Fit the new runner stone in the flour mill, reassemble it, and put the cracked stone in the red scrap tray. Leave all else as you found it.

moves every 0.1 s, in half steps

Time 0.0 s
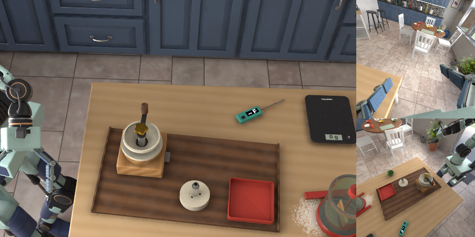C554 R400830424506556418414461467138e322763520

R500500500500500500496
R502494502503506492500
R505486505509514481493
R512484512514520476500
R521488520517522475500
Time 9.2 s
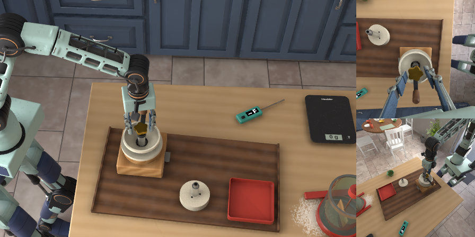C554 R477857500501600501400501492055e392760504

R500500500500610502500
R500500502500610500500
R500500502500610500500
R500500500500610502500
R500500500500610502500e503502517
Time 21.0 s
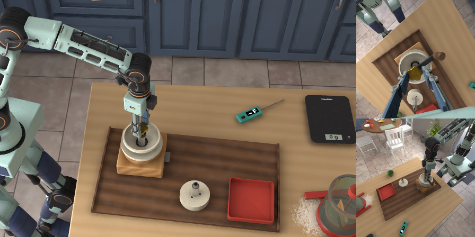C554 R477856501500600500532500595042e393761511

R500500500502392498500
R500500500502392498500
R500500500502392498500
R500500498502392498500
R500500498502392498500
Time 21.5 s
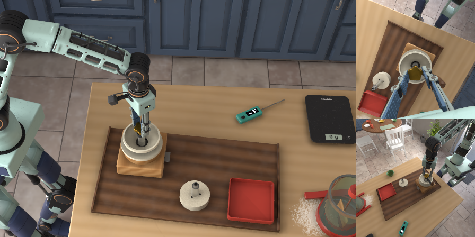C554 R477856501501600500436501576042e393760507

R500500498502392498500
R500500498502392498500
R500500498502392500500
R500500498500392500500
R500500498500390500500
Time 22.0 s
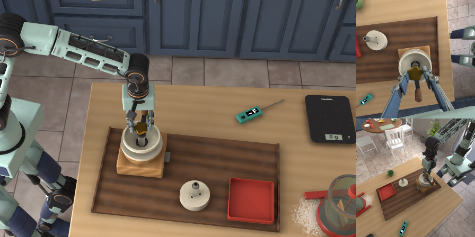C554 R477856500501600501401501484042e392760504

R500500498500392500500e501500496
R500500498500392498500
R500500500500394498500
R500500500500394498500
R500500500500398498513
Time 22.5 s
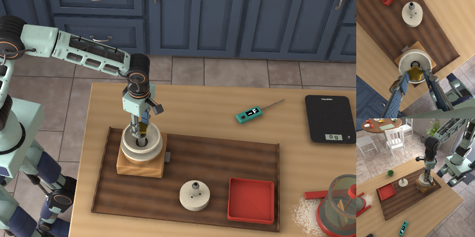C554 R477856500501600500461501408042e392760502

R500500500500436498500
hold
R500500500502498500500
R500500500502500500500
hold
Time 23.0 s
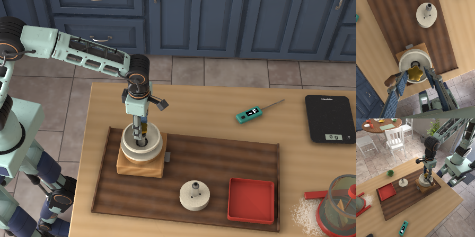C554 R477856500501600501479501402055e392760501

hold
R500500500500546500500
R502500500500592502500
R500500500500608502500
R500500500500608502500
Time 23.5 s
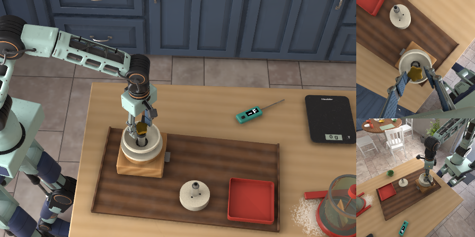C554 R477856500501600501424502435055e392760502

R500500502500608500500
R500500502500608500500
R500500500500608502500
R500500500500610502500e503502517
R502500500500610502500
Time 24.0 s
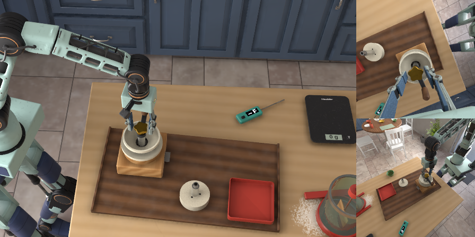C554 R477856500501600501405501532055e392760505

R500500502500608502500
R500500500500608500500
R500500500500608500500
R500500500500610502500
R500500500500608502500
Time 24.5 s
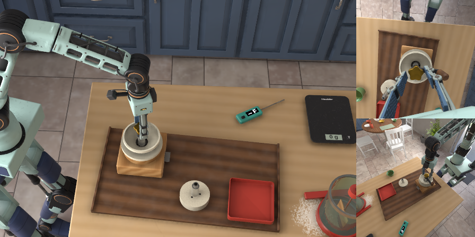C554 R477856500501600501479499598055e393760508

R500500502500608500500
R500500502500610500500
R500500500500608502500
R500502500500606502500
R500500500500610500500e503502519
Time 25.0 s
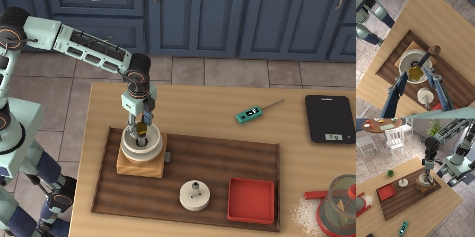C554 R477856500501600501572499569055e393761511

R500500500500610500500
R500500502500610500500
R500500500500608500500
R500500500500608500500
R500500500500608502500
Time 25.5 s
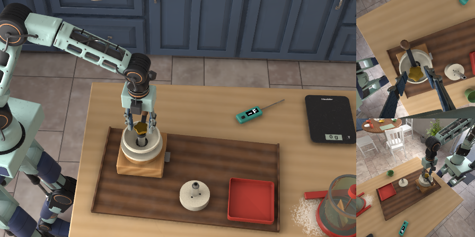C554 R477856501501600501596499472055e393761515

R500500500500608502500
R500500502500608500500
R500500502500608500500e502504523
R500500500500602500500
R502500500500562500500
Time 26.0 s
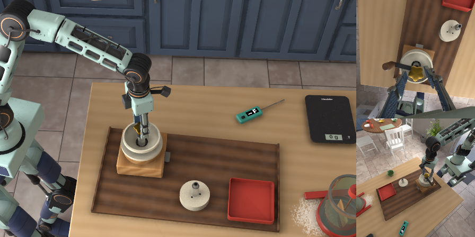C554 R477856501501600501532500405055e394762521

R500500500500522500500
hold
R500500500500500500478
hold
hold
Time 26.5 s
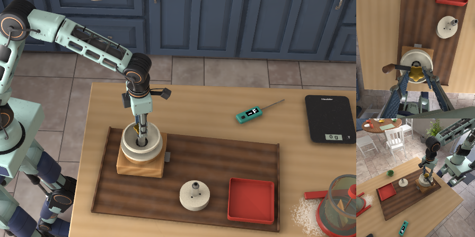C554 R477856501501600501528500404043e394763521

R500500498500498500500
R500500500
hold
hold
hold
R500500500500458500500
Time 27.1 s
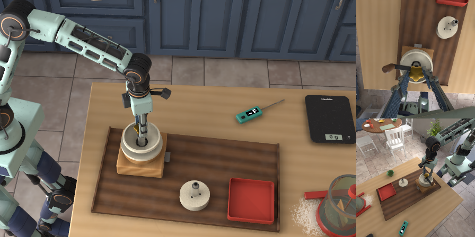C554 R477856501501600501533500405042e394763521

R498500500500414500500
R498500498500400500500
R498500498500400500500
R500500498500398498500
R500500498500398498500
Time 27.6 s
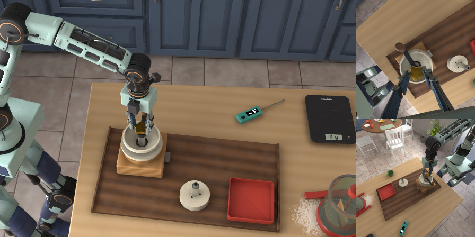C554 R477856501501600501596499472042e393761516

R500500498500400498500
R501500496500398498500
R501500496500400498500
R503500496500398498500
R503500496500398498500
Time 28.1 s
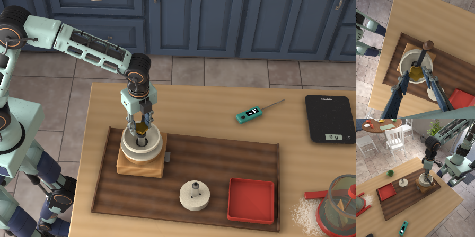C554 R476856500500600500578499562042e393761512

R502500498500398498500e497498493
R502500498502398498500
R502500498502398498500
R504500499502398498500
R504500499502400498500
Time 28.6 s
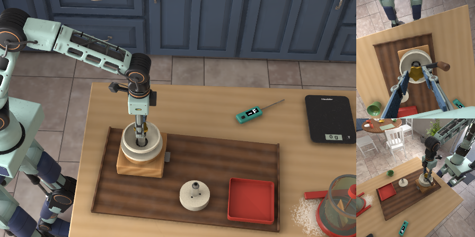C554 R477856500500600500503500600042e393761509

R504500499502398498500
R504500501502398498500
R504500501502398498500
R504500501502398498500
R502500500502398498500
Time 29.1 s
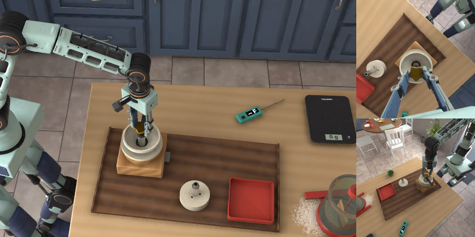C554 R477856500501600500414501551042e393760506

R502500500502398498500
R502500502502398498500
R502500502502406500500e500500498
R502496500502442500500
R500494502500478500500
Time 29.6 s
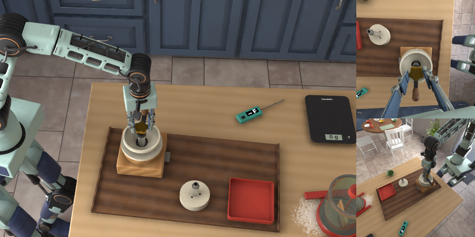C554 R477855500501600501402501480042e393760505

R500494500
hold
hold
hold
R500482500500506500500
R499466494500514500500
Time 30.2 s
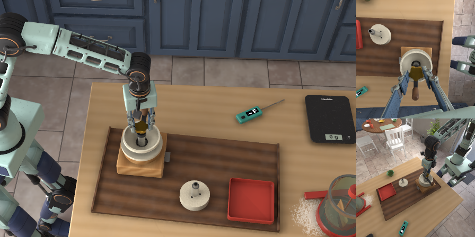C554 R478854500501600501402501481042e392760505

R496474477500524500500
R495494459500532500500
R494514442500534500500
R494526432500534500500
R493536428500534500500
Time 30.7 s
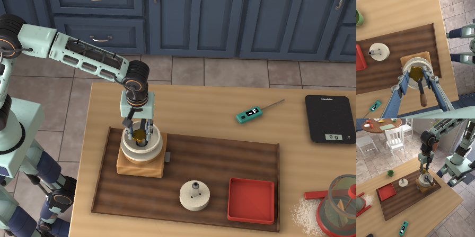C554 R476852490501600501400501505042e392760502

R493542428500534500500
R492546433500534500500
R493550436498534500500
R495556440498534500500
R495564446500536500500
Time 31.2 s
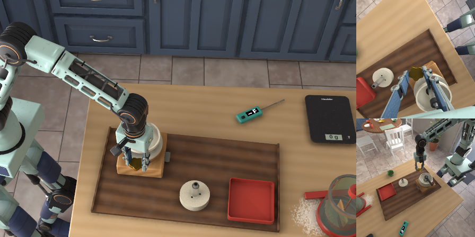C554 R474867470501600501409501540042e398763498

R496568455500536500500
R496570465498534500500
R496574475498534500500
R497576483498534502500
R497566491500532500500
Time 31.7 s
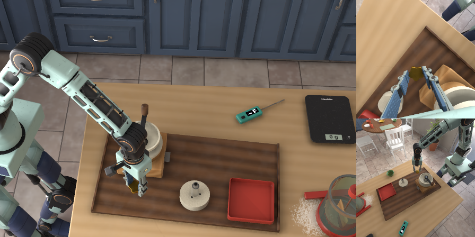C554 R474887461500600500427500568042e408769495

R500554498500528500500e530520505
R498538500500518500500
R500526502
R500512500
R500504500500500500512
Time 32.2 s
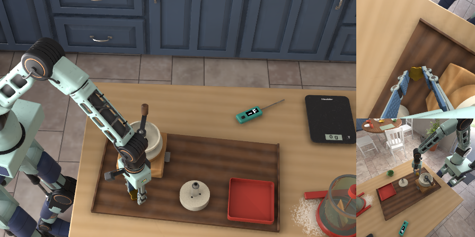C554 R474897461501600500437500578042e414773495

R500502500
hold
hold
hold
hold
R500476500500500500493
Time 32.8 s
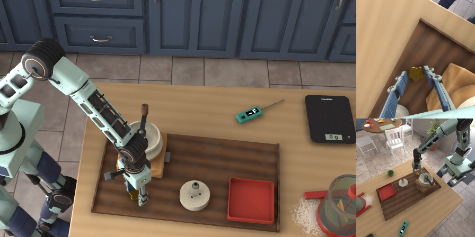C554 R474897461500600500437500578055e414773495

R500450500
R500428502501508494500
R501416506504516491500
R501406514504520491500
R504406525504520491500
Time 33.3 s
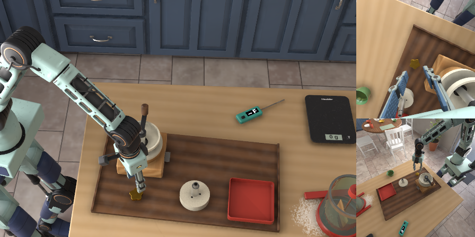C554 R474874463508600502447503585048e402765497

R503412539504520491500
R503418551504520491500
R506426566502520488500
R507436574502520488500
R507446583502520490500
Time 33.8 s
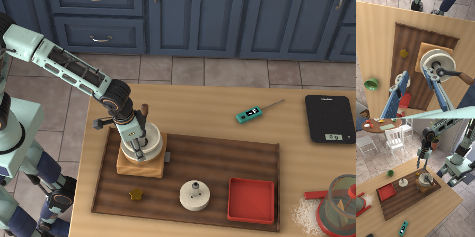C554 R475854480519598502465505593048e384757502

R507454587502520490500
R508462591500520490500
R508468593500520488500
R507476595500520488500
R507482597500520490500
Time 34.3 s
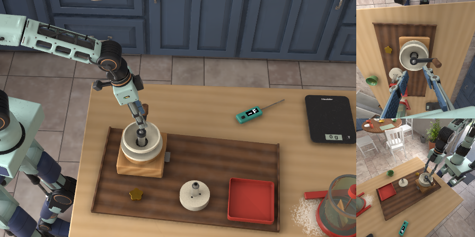C554 R477845505530595497484508598048e372755505

R507492595498520489500
R507502585498520487500
R505516562498520487500
R504526535498520489500
R503520515499512494500
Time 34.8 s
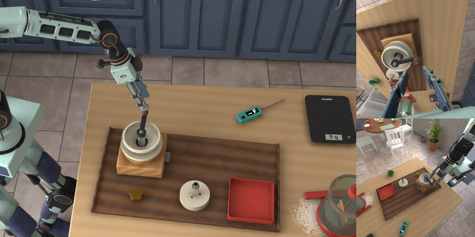C554 R478848522538592488503511599048e372755508

R501506504
hold
hold
hold
hold
R498528502
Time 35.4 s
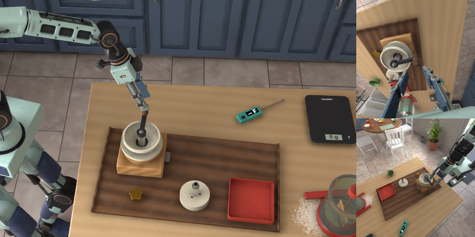C554 R478848522538592489503511599048e372755509

R498556502500500502500
R499560504
R498548502500500502500
R498526502
hold
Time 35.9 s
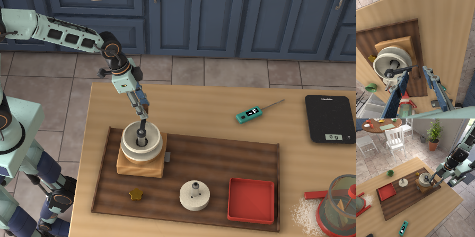C554 R478861523537592488503511599048e377756511

hold
R500500500500500500466
R500500500
hold
hold
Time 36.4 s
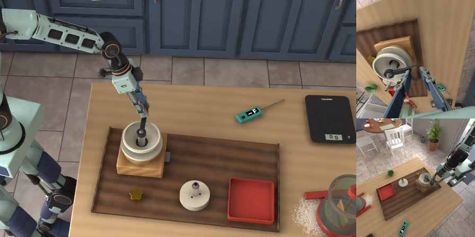C554 R478861523537592488503511599030e377756511

hold
hold
hold
hold
R498488498514500499500
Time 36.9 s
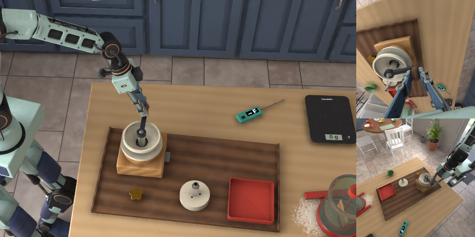C554 R478861523537592489503510599023e377756511

R499474496525500494500
R498456498519500495500
R500446498506502499500
R513452498500506500500
R526470490500508500500
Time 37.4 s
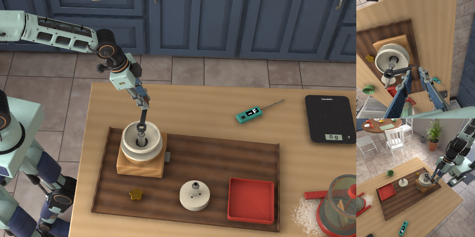C554 R478850522539592499505498600023e371754507

R552496481500510500500
R574520471500512500500
R589536467500512500500
R590542465498512498500e587530524
R588546463498512498500e585534524
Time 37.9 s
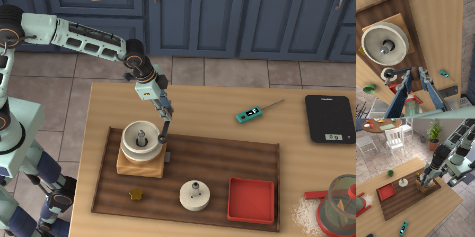C554 R500856514537593495517499599023e390759512

R587548467500512498500
R590550465500512498500
R587550467498512498500
R585550469499512496500
R585554469499512496500
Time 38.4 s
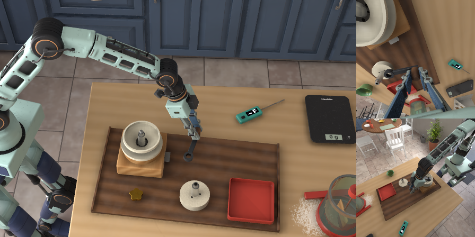C554 R524870505537593490528499596023e414773514

R583556466500512498500
R583556468500512498500
R581560470498512498500
R576564471498512498500
R559562478500512498500
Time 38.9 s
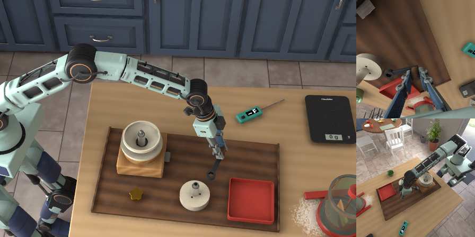C554 R546887497535593486539499592023e435796513

R537558486501512496500
R517542495
R506526499
R500512500
R498508500500500500525
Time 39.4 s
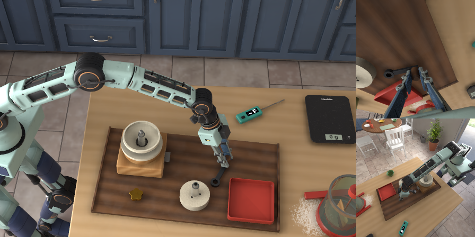C554 R549895495536592485542499591023e440805513

hold
hold
hold
hold
hold
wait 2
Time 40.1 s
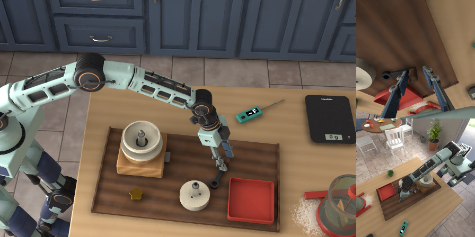C554 R549896495536592485542498591048e440806512

R502470500
R500442500500500500508
R494430501500496500500
R484438501500492502522
R457442502500490500500
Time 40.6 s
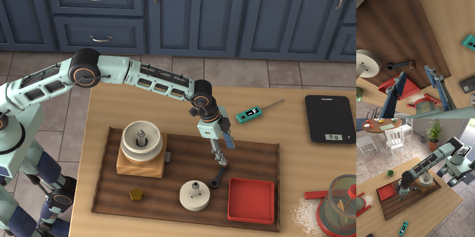C554 R548884495536592486541498591060e437799511

R426446507500488500518
R405452509500486500500
R399460508500486502522
R397466506500486502500
R397468508502486502522
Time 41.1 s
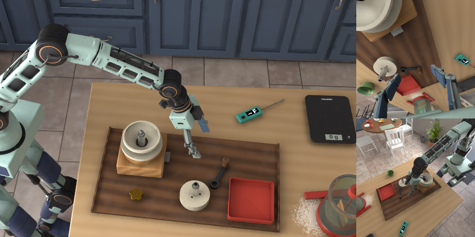C554 R523870497539592490528499596098e415773511

R393470509502486502500
R393472507500486502523
R395476507500486502500
R395480507499488504520
R397486508499488504500
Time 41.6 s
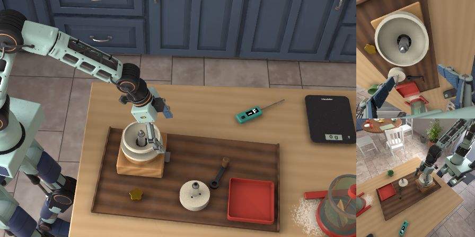C554 R494863499540592495515499599132e388759507

R405494507502486502500
R430510506502486502500
R457522502500488502500
R484518501500492502500
hold
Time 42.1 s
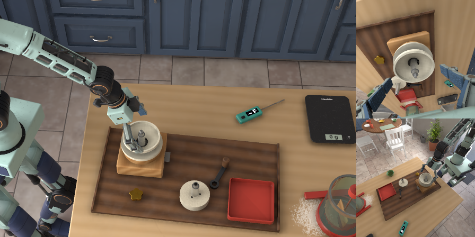C554 R477865500540592500504499600138e375755505

hold
R500502500
R500504500
R500516500500500502500
R500528500
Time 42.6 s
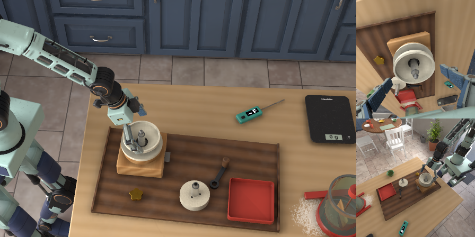C554 R477867500539592500503499600138e376755505

R500532500
R498526500
R500514500
R500506500500500502500
hold
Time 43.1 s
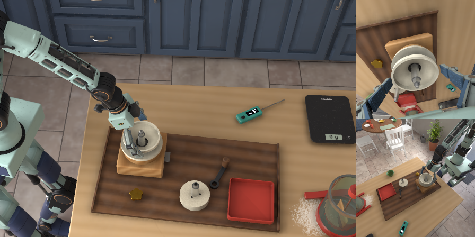C554 R477872500538592500503499600138e380756505

R500500500500500500472
hold
hold
hold
hold
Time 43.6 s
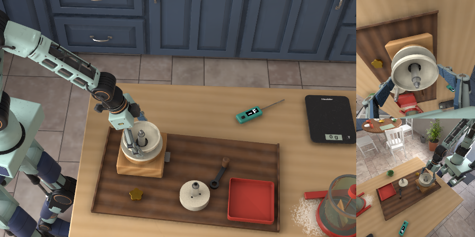C554 R477872500538592499503499600123e380756505

hold
hold
hold
R500472500
R500440500
R502412500
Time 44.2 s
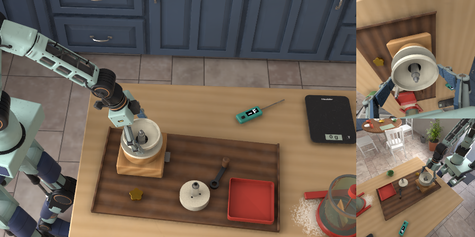C554 R477869500538592500503499600123e376755505

R502404500
R506414501500496500500
R512434500500492500500
R538462501502486500500
R566486504502482500500
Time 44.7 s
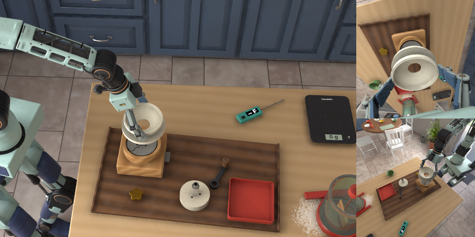C554 R481847501538593502497499600123e372755504

R588510506500482498500
R599524506500482498500
R599536506500480498500
R597548505501480496500
R591558504501482496500
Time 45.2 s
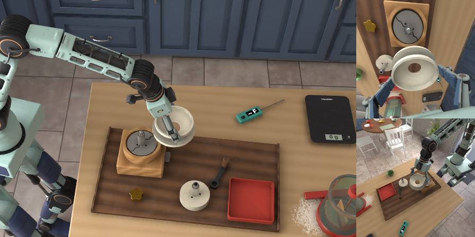C554 R506854502536593509479498598123e398763504

R581566504501482496500
R568578504501482496500e581552492
R556588504500480498500
R540598503498480498500
R524600500500482498500
